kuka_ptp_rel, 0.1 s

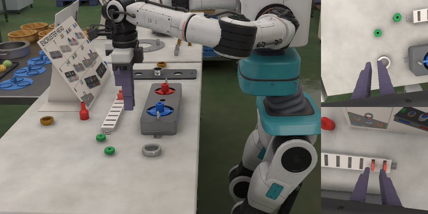R joints 89 1 -85 49 -94 94 -129, 572 -18 87, -1 -1 -100, -4 -100 1, 24. L joints 112 65 -102 94 100 -97 28, 460 391 173, 0 -1 -100, -1 -100 1, 15. Torso joints 361. Base. Camera 249 1441 633, 11 -91 -41, -99 -10 -4

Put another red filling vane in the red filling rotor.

R: PTP_REL {A1 -0.10, A2 -0.37, A3 -0.05, A4 -0.65, A5 -0.01, A6 -0.09, A7 -0.60}
L: PTP_REL {A1 0.54, A2 0.09, A3 -0.74, A4 -0.23, A5 0.15, A6 0.20, A7 -0.42}
